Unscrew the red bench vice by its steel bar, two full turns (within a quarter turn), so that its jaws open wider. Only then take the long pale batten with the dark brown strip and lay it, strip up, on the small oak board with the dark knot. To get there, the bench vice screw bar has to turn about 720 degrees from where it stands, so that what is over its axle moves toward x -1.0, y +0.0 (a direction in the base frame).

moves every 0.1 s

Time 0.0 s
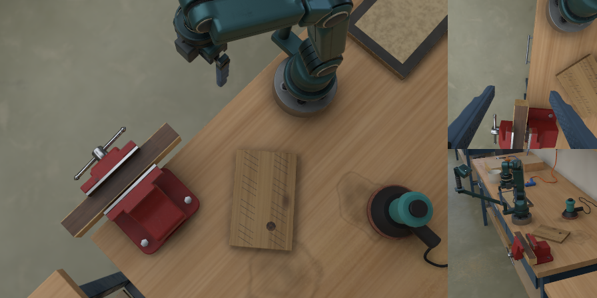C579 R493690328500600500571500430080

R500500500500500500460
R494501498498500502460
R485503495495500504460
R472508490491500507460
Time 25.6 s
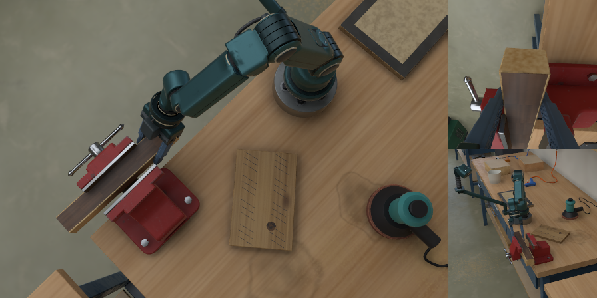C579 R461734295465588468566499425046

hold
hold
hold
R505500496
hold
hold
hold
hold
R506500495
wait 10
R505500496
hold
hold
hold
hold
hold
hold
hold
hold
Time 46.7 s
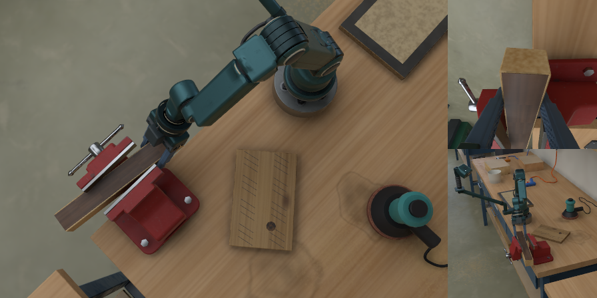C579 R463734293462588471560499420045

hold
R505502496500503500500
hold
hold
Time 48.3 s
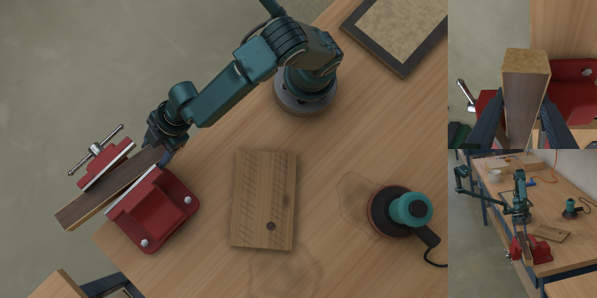C579 R463734292464589472559499419045

hold
hold
hold
hold
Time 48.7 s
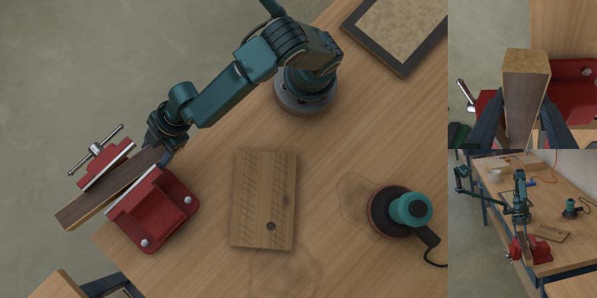C579 R463734292464589472559499419045

R502494499502500500500
R502493500
R502492500502499499500
hold
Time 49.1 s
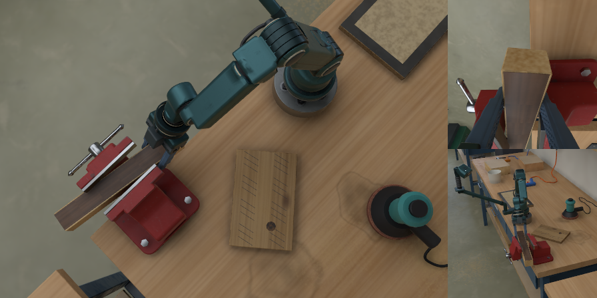C579 R463733292465590473560499420045

hold
R501493500501501500500
hold
hold
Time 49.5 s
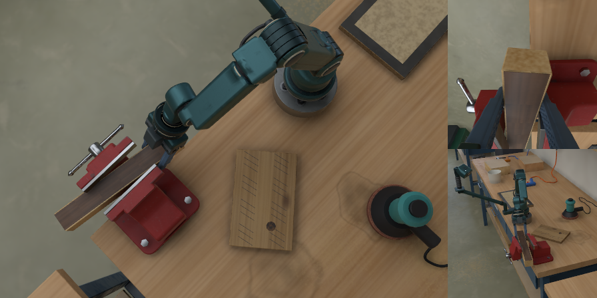C579 R463733292466590474560499420045

hold
hold
R501493500501500501500
R500493500501500500500
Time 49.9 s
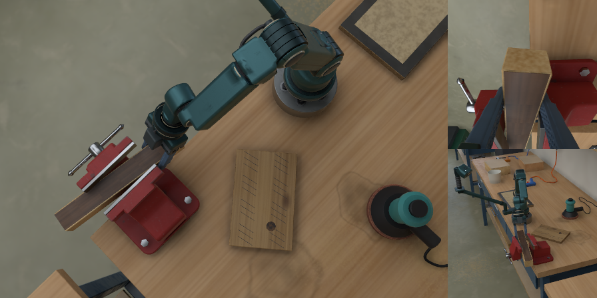C579 R463733292466591474560499420045

R500492501502499499500
R500492501503499498500
hold
hold
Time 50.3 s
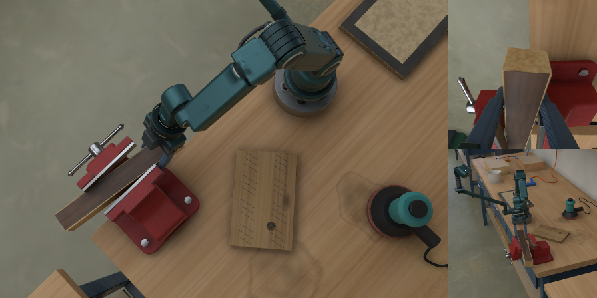C579 R463732292469592476560499420045

hold
hold
hold
hold
hold
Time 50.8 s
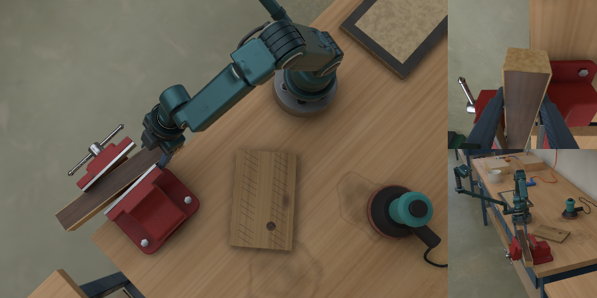C579 R464732292470592477560500420045

R500497501500498500500
R501498501500497500500
R500498501500495500500
R500498502500494500500
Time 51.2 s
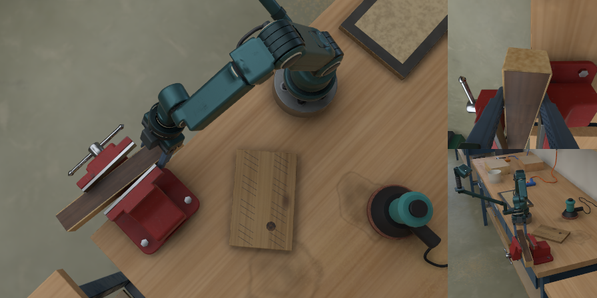C579 R463732293470592476562500421045

R500498502500492500500
R499498502501492500500
R500498501501492500500
R499497501500493500500
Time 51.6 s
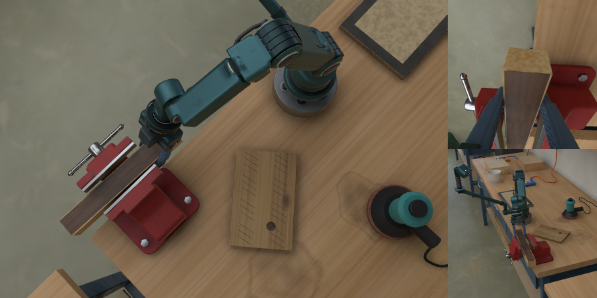C579 R463731293473593475568500427045

R499490501
R498480500497499503500
R498467499496500505500
R498457499494500506500
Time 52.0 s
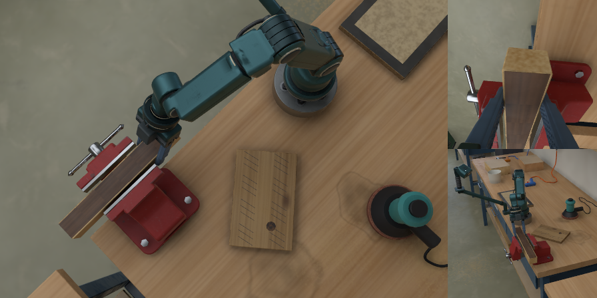C579 R463726294472592472571500429045

R499457499495500505500
R499463499495500505500
R499478499
R499489499
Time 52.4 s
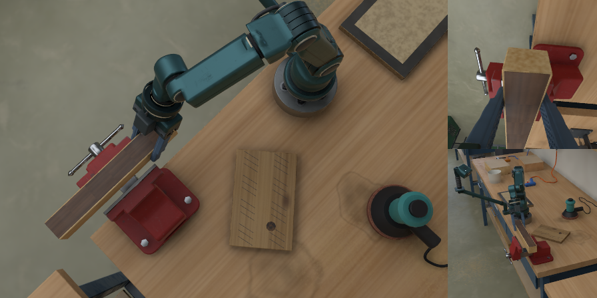C579 R462713293467589467571500429045

hold
hold
R500499500
R501499500
R507499500499497501500
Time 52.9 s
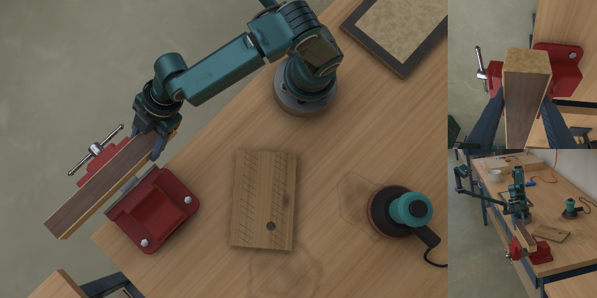C579 R462712293467589467571500429045

R516499499498494501500
R527498498499489501500
R535499498499485501500
R542499498500482500500
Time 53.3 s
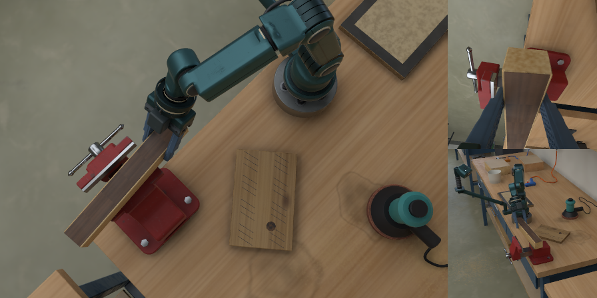C579 R471712293471588463579500438045

R546500498499481500500
R548501498499480500500
R549502498499480500500
R550504498500480500500
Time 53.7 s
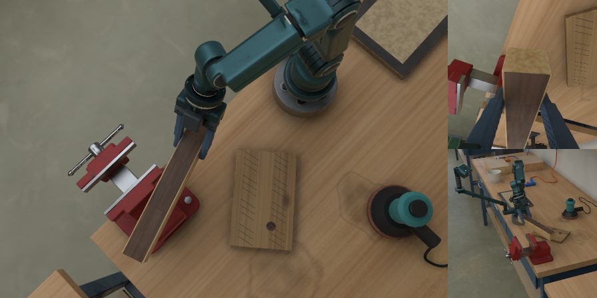C579 R487713292481588457591500459045

R550506498500480500500
R550509498500479500500
R549512499499479500500
R549519499499480500500
